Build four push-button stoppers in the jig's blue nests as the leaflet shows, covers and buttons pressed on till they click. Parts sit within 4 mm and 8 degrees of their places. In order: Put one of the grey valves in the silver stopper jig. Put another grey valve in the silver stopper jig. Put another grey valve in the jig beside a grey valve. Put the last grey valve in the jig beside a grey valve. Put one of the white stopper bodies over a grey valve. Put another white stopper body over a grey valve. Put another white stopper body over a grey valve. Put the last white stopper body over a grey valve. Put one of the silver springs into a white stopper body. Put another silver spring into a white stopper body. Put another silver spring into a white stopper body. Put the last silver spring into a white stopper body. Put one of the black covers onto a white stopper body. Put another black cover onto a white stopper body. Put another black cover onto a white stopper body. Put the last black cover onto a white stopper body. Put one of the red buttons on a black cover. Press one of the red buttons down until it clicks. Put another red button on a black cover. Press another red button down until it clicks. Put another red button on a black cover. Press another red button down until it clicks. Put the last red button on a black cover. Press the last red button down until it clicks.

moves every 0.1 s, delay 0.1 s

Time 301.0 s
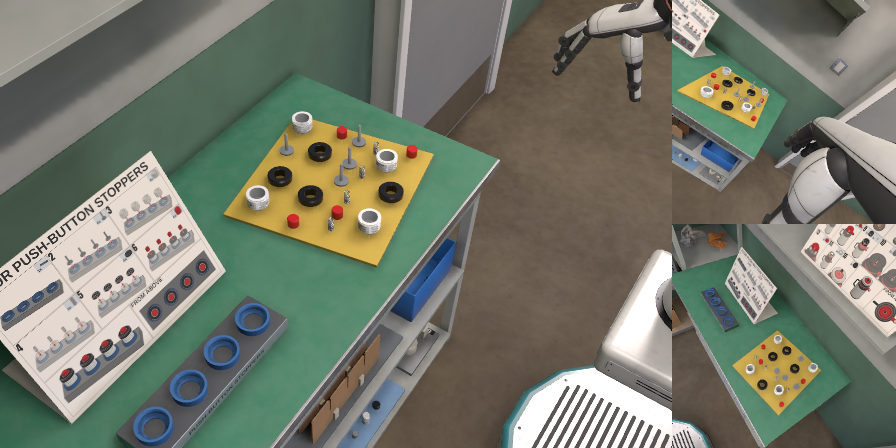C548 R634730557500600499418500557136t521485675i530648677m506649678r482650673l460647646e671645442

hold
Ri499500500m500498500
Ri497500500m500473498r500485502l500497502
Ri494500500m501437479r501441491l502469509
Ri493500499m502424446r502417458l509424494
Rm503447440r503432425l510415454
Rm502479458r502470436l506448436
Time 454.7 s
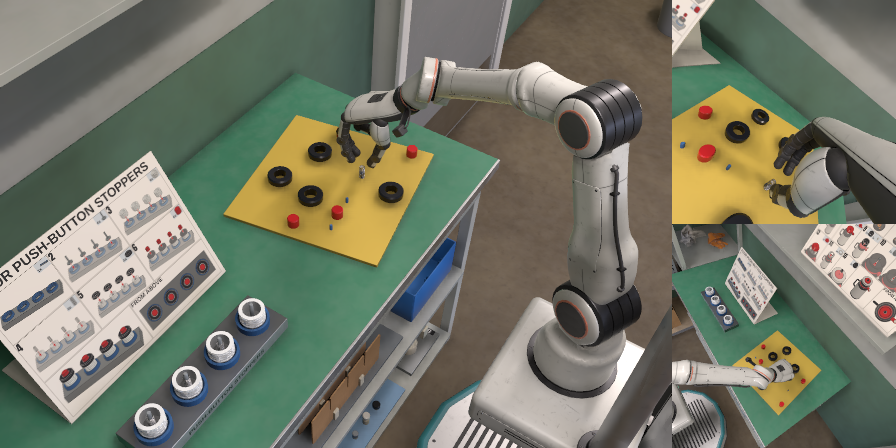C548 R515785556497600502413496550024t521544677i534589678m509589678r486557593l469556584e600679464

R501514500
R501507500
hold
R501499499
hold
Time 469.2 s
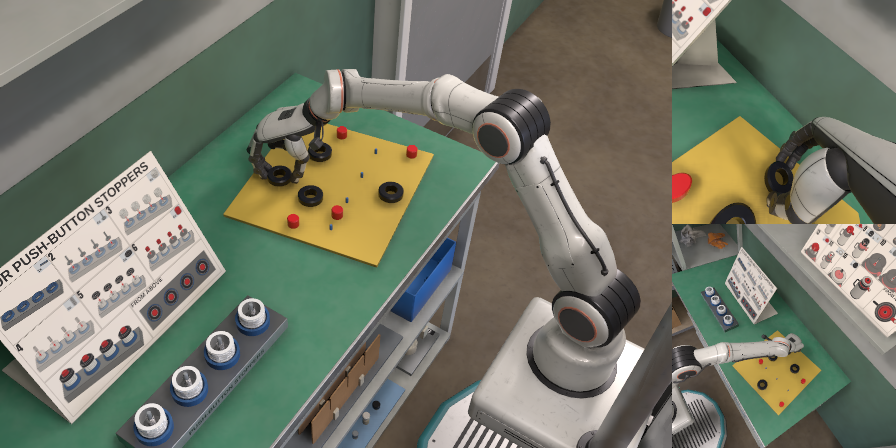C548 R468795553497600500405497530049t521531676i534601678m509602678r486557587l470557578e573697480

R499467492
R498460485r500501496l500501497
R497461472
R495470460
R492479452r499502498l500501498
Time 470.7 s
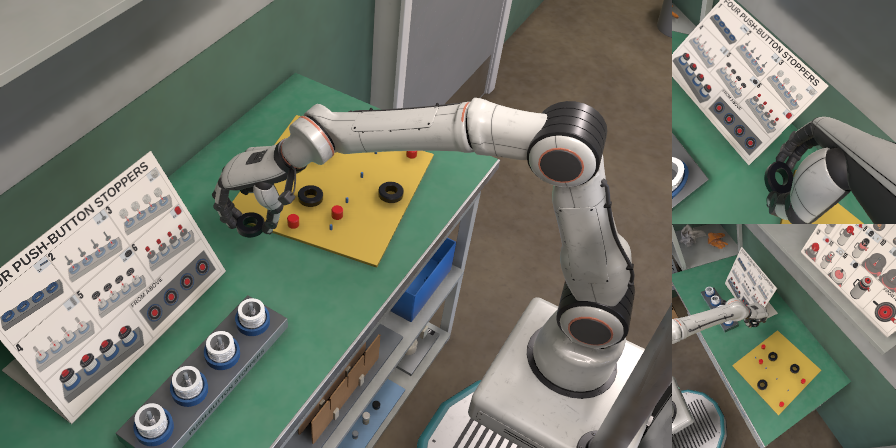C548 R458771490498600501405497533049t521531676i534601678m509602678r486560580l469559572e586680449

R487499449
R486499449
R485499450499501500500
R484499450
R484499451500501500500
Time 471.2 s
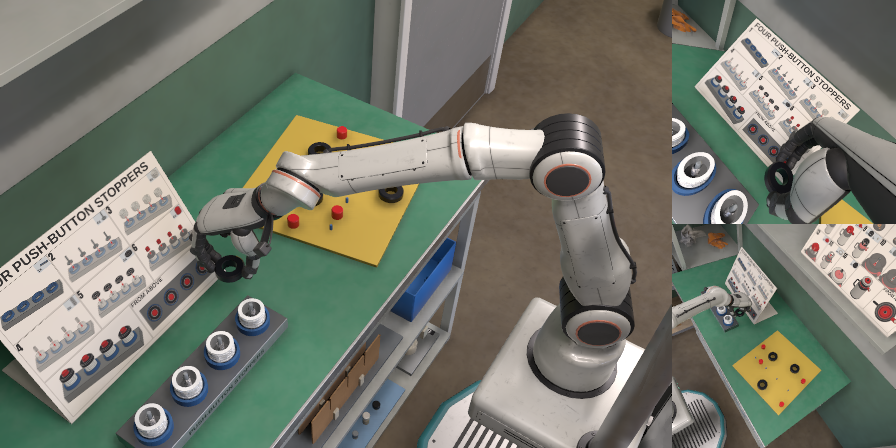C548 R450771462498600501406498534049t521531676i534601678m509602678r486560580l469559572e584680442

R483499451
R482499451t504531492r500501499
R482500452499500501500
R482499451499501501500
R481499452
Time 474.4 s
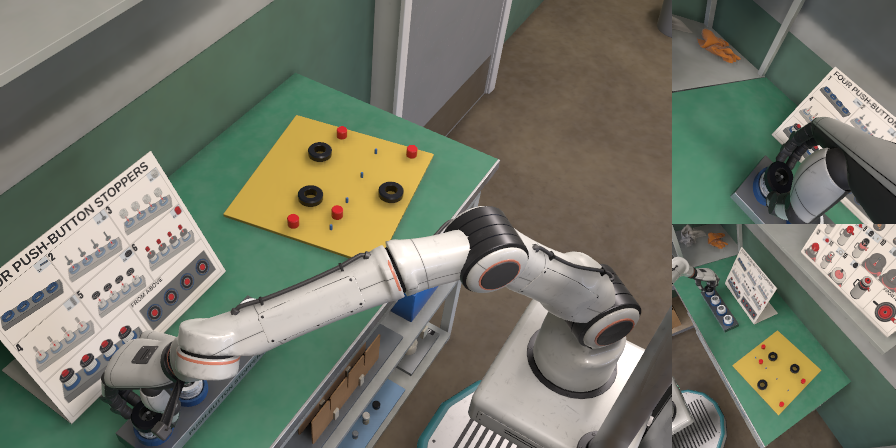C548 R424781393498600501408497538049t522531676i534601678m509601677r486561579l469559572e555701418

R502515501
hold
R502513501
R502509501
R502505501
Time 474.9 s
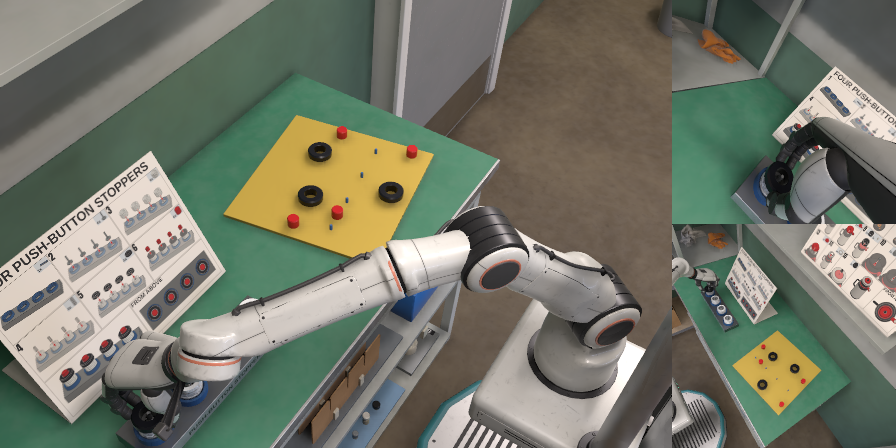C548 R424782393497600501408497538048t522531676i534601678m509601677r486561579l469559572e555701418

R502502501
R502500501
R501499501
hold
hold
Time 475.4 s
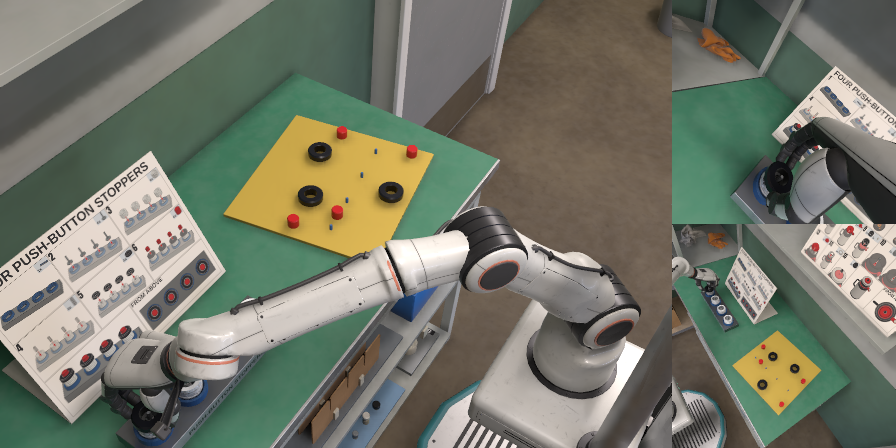C548 R424781393498600501408498538049t522531676i534601678m509601677r486561579l469559572e555701418

R502500500t501524495i499488498m499489497
Rt500508499i500496499m500496499
Rt500499500i500501500m500501500
Rt500499500
Rt500499500i499502500m500502500
Rt500498500i500502500m500502500
Rt500495500i500506500m500505500r500499502l500499502
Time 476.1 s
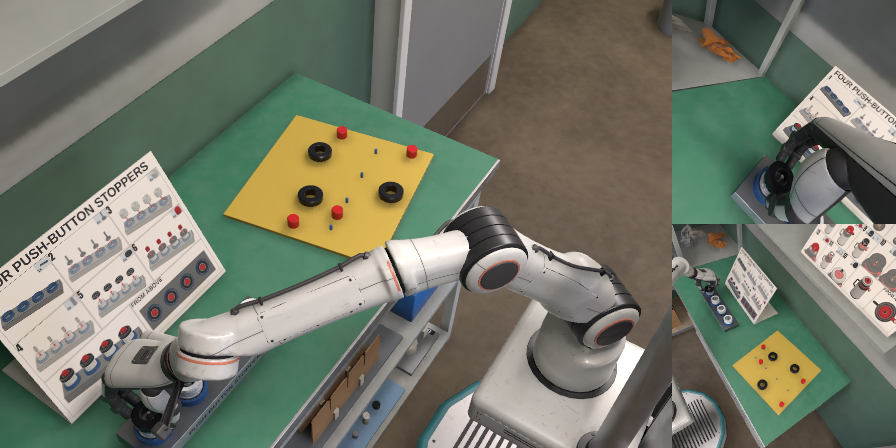C548 R424781393498600501408498539054t522528677i534603678m509604678r486561579l469559572e555701418

Rt500492500i500508500m500508500l501496504
Rt500494500m500506500r500497509l500499506
Rt500497500r500498506l502497506
Rl501499507
Rr500500503l501499506
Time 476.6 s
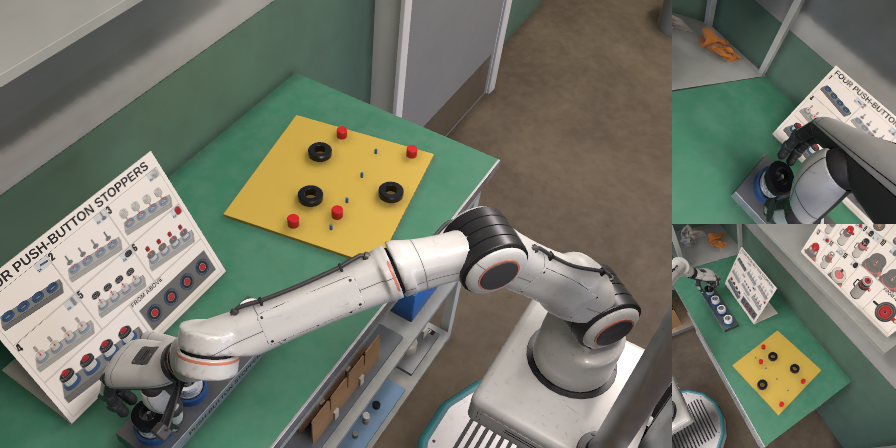C548 R424782393498600501408498539069t521521677i534611678m509611678r486558587l470556579e555701418

R501497501
R501489501r500500503
R503481504r500500503
R512481518r500500503l501500501
R521486534
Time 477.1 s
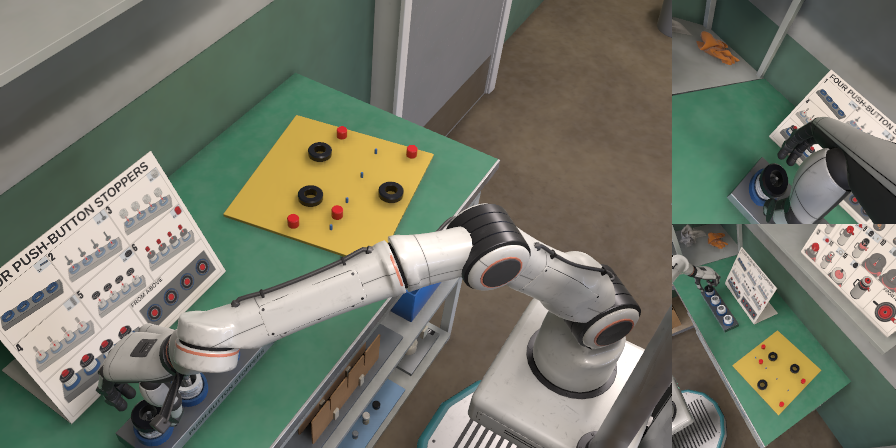C548 R425776395498600501408498538069t522521677i534612678m509611678r486558592l470556584e556700418

R525491544r500499502
R526494545500501500500
R527498546
R527498546500502500500
R527498546
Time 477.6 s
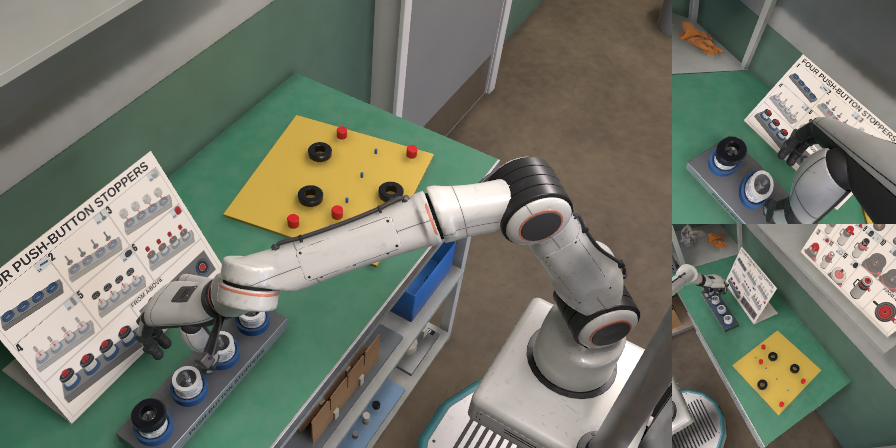C548 R438773419497600501408497539069t522521677i534612678m509611678r486557594l470555585e570687429

R528498547501502499500
R527499546
R526499546501502499500
R525499547
R525499547500502499500
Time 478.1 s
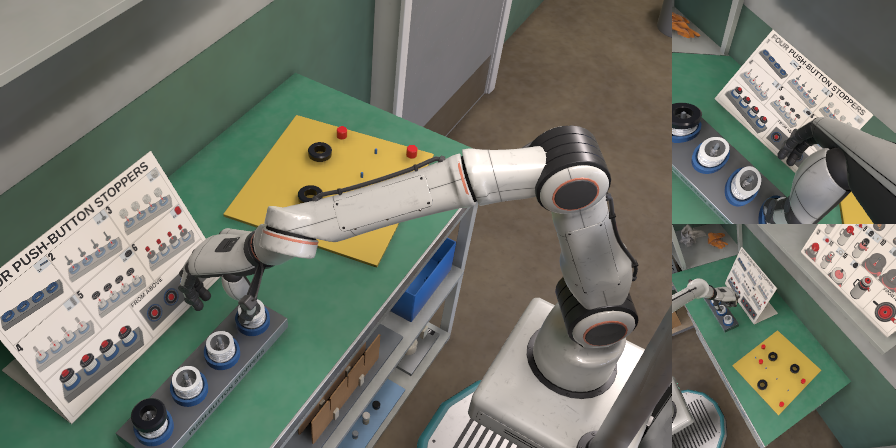C548 R451773444497600502409497542069t522521677i534612678m509611678r486557594l470555585e583680437

R524499549
R523498549501502500500
R522498549501502500500
R521499548500502500500
R520499550500502499500
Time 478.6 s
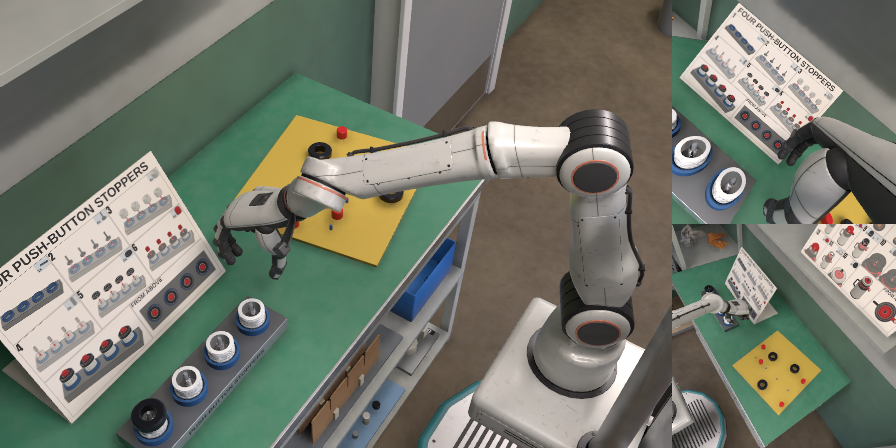C548 R463773471497600501411497545069t522521677i534612678m509611678r486557594l470555585e593677442

R519499550501502499500
R517499550501502500500
R517499551501503500500
R516498551
R516499552501502500500
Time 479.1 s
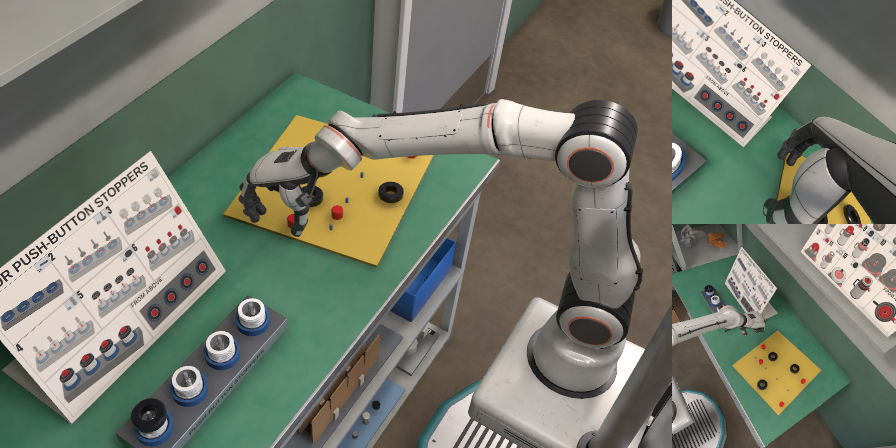C548 R472773499498600501412498548069t522521677i534612678m509611678r486557594l470555585e595677447

R515499551501502500500
R514499551501502500500
R514499550501502500500
R515499551501502500500
R515498551501502500500
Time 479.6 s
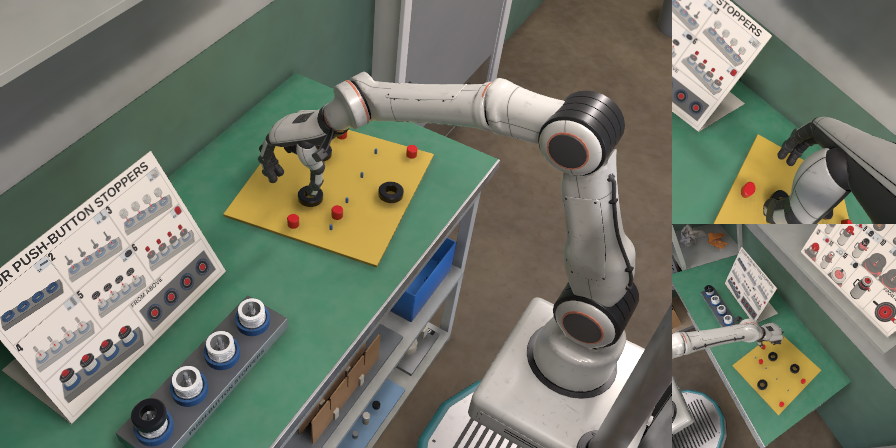C548 R479773527498600501414498550069t522521677i534612678m509611678r486557594l470555585e592679455

R515499551
R515500550501502500500
R515502551
R514504550
R514509549501501501500
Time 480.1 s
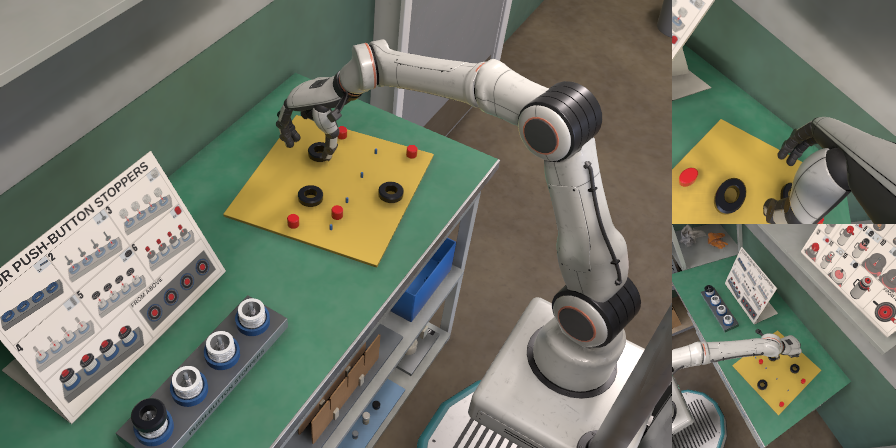C548 R486774556499600501415498552069t522521677i534612678m509611678r486557594l470555585e587684468

R512517543
R511524535
R506524521501501500500
R503519508
R501510501
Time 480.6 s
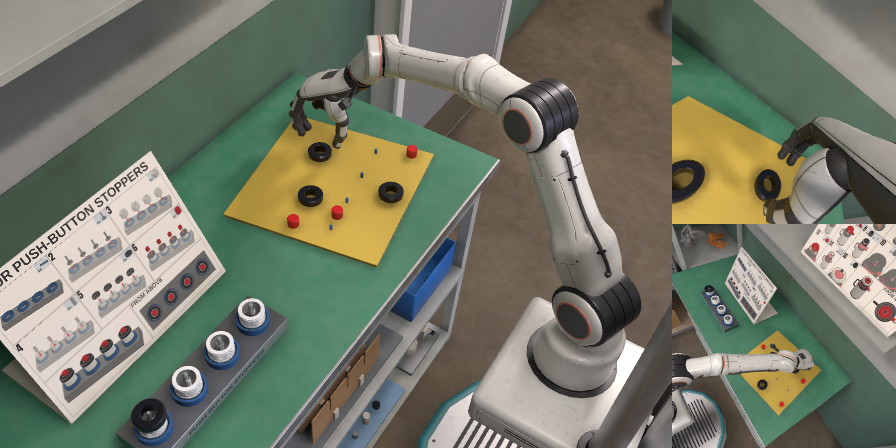C548 R491784574499600500415499553069t522521677i534612678m509611678r486557594l470555585e583692481

hold
hold
hold
hold
hold
R500500498
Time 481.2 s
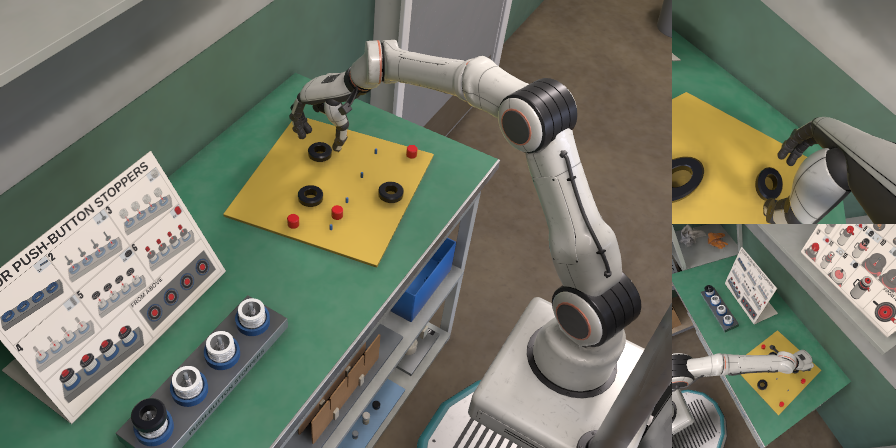C548 R491786574498600501416498554069t522521677i534612678m509611678r486557594l470555585e583692481

R499500497
R500499498
hold
hold
R500509500
R500518500
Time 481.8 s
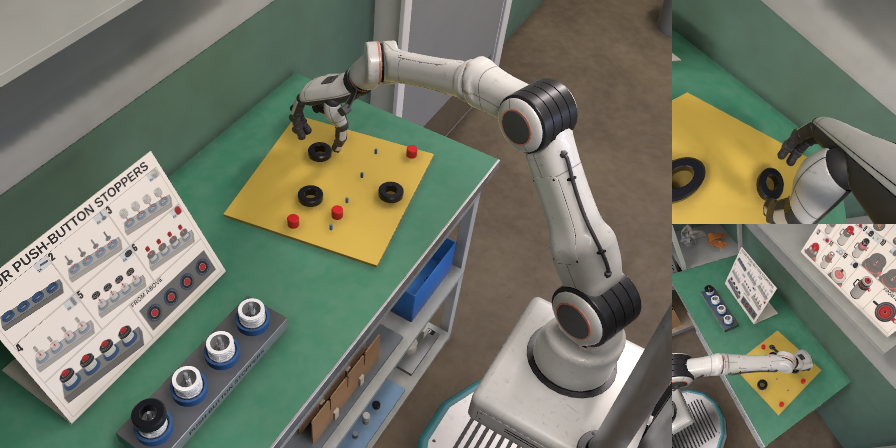C548 R490786574498600502416498554069t522521677i534612678m509611678r486557594l470555585e583692481

R500521500
R501516500500500501500
R501508499
R501502499
hold
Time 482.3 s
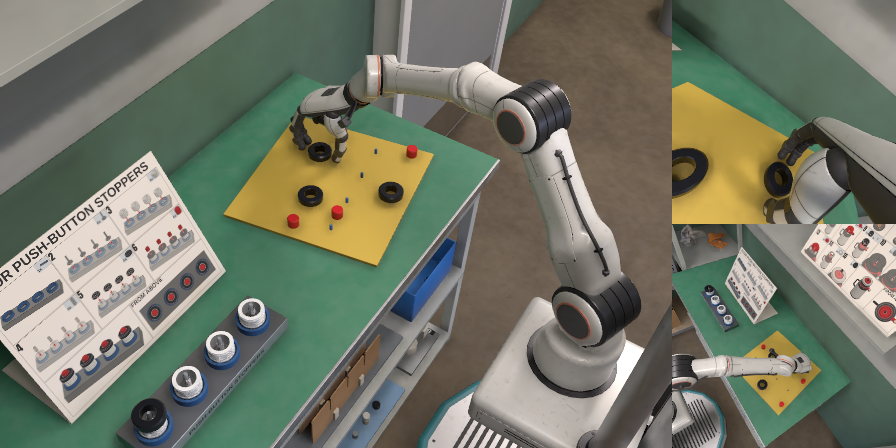C548 R490795574498600501416498554069t522521677i534612678m509611678r486557594l470555585e581694483

hold
Rt500505500i500495500m500495500
hold
Rt500505500i500495500m500495500
Rt500504500i500495500m500495500
Rt500504500i500495500m500495500
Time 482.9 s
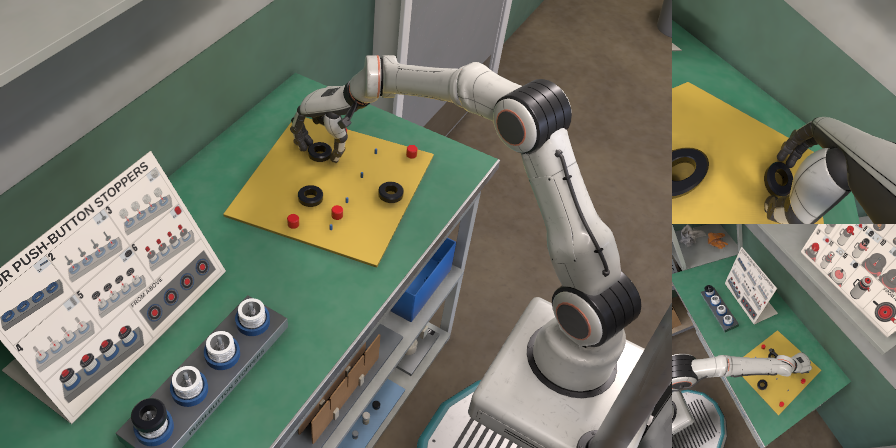C548 R490795574498600501416497554060t522525677i534607678m509606678r486557594l470555585e581694483

Rt500504500i500495500m500495500
Rt500504500i500495500m500495500
Rt499499500i500495500m500501500
Rt500506499i500498500m500498499
Rt501519496i499494498m500492497r500501497l500501497
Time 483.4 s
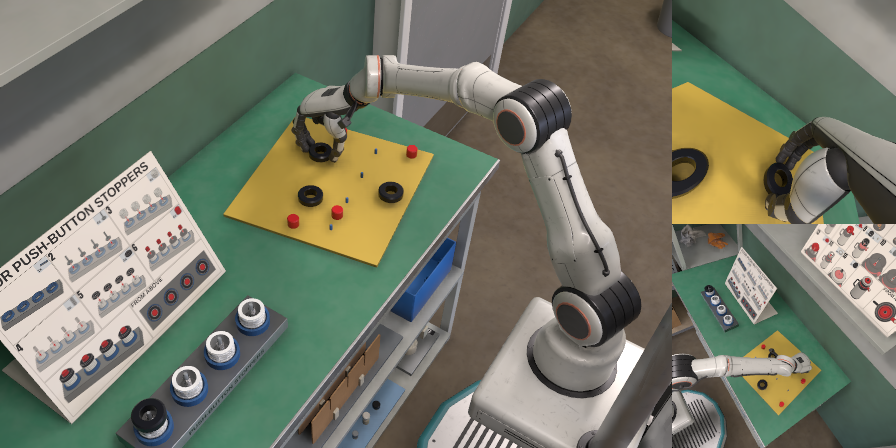C548 R490795574498600501416497554052t522528677i534600678m509602678r486557594l470555585e581694483

Rt503531493i498489497m500487496r500500496l501500496
Rt503532492i498486496m499485495r500500496l501500496
Ri498485496m499484495r500500496l501501496
R501497500r500500496l501501496
R501491500t502531492i498485497r500501496
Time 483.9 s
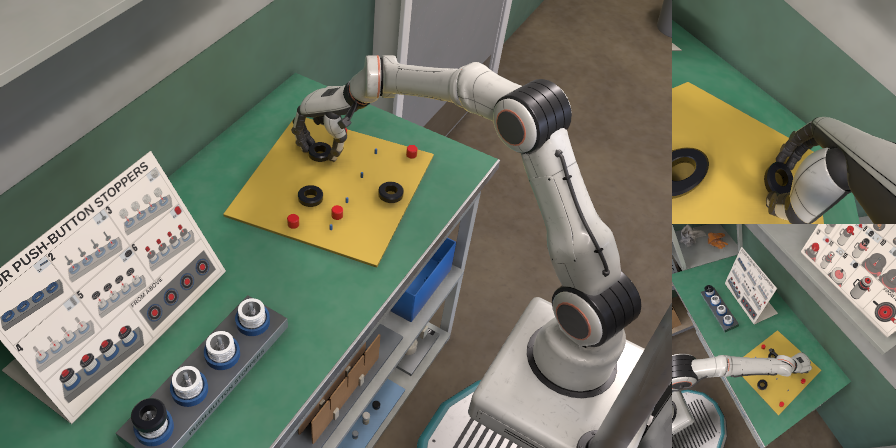C548 R490795574498600501416497554048t522531676i534600677m509601677r486557589l470556580e582694483

R500482499r500501496l500501497
R499472495
R497461488r499501496l500501497
R493459478
R488464465r499501497l500501497
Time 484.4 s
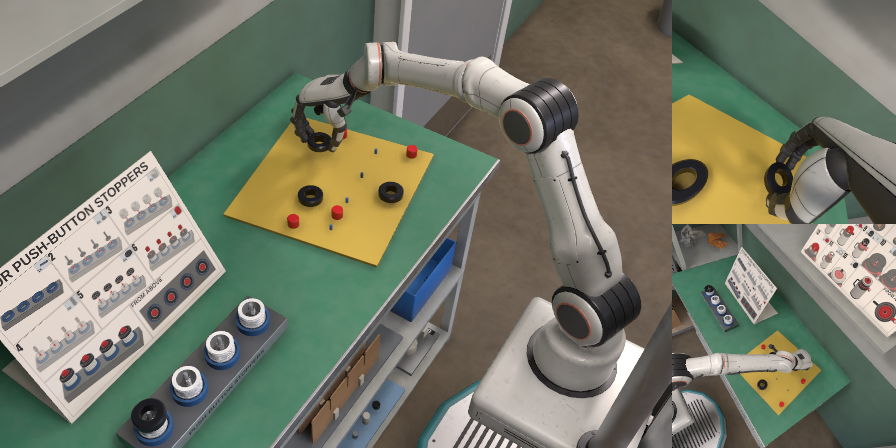C548 R490784572497600501416497554048t522531676i533600678m508601677r486558583l470558575e584691480

R485476456
R483484451r500502499l500501499
R483491449
R482495448r500502499
R482498449
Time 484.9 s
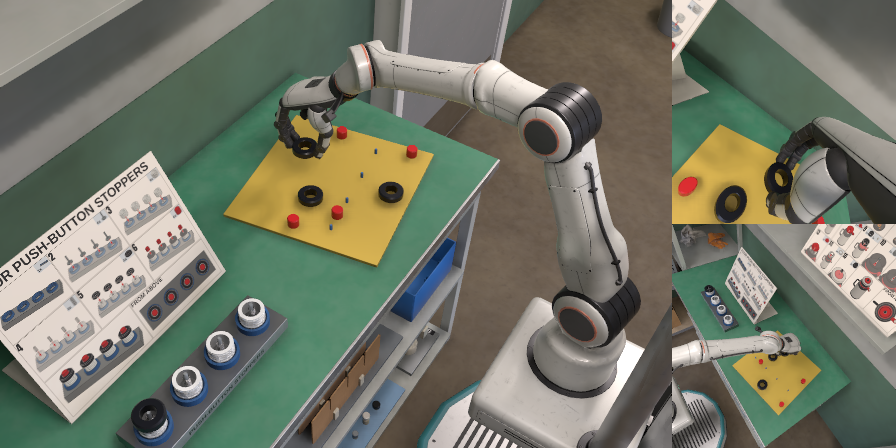C548 R482772549497600502416497554048t522531676i533600678m508601677r486560580l469559573e588683465

R483499449
R483499448499500500500
R483499449
R483499449
R483499449
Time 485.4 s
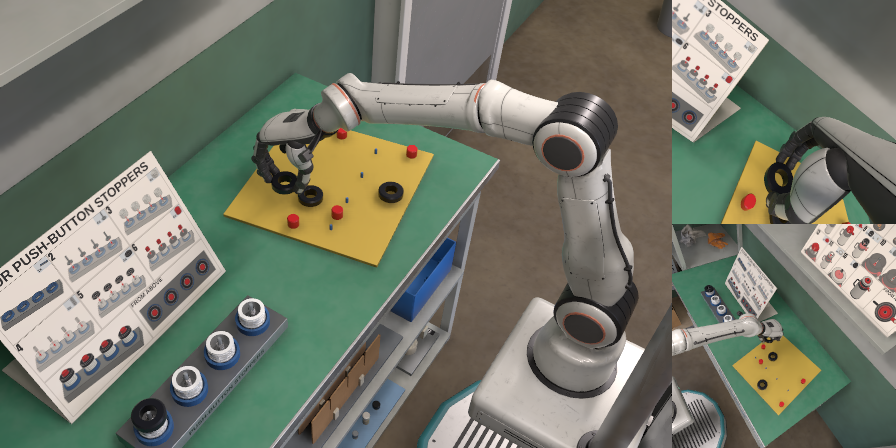C548 R472771520498600502416497554048t522531676i533600678m508601677r486560580l469560572e590679454

R483499449
R483499449499501500500
R483499449
R483499448
R483499449
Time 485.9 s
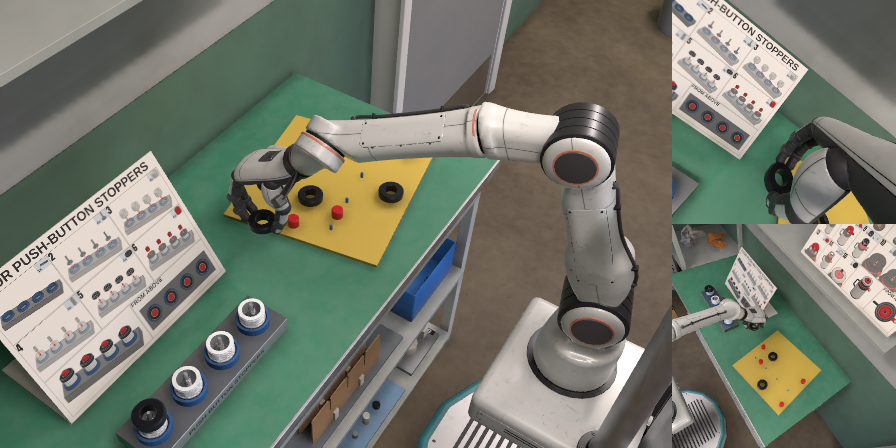C548 R463771492498600502417497555048t522531676i533600678m508601677r486560580l469560572e590678447

R483500449
R483500449
R483499450
R483499450500500500500
R484499449
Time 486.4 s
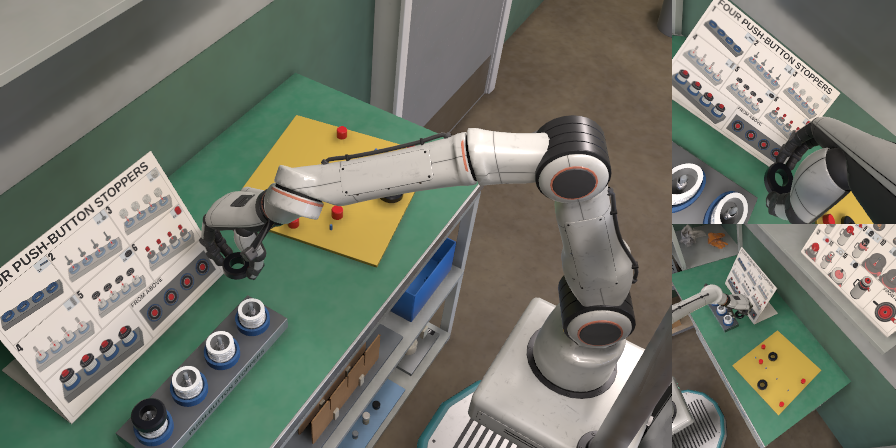C548 R453771464498600502417497555048t522531676i533600678m508601677r486560580l469560572e585679441

R484499449
R483499450
R483500449
R483500449
R484500450
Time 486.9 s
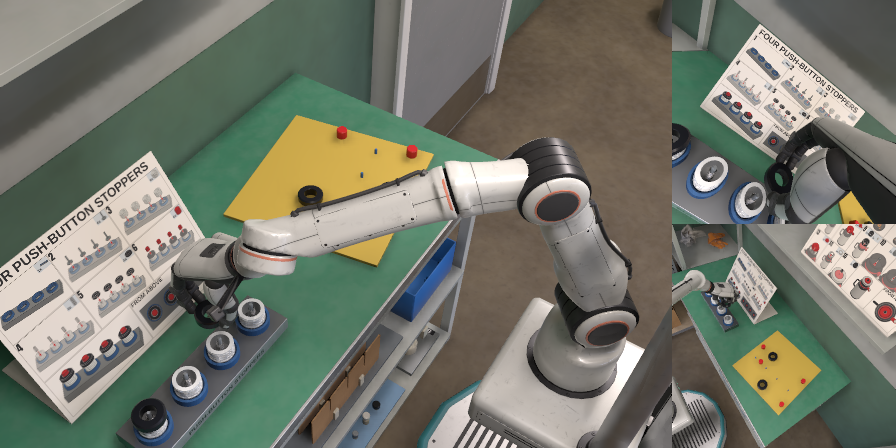C548 R444771436498600503417497556048t522531676i533600678m508601677r486560580l469560572e576684433

R485501453499500500500
R487503461
R492506475
R496506487
hold
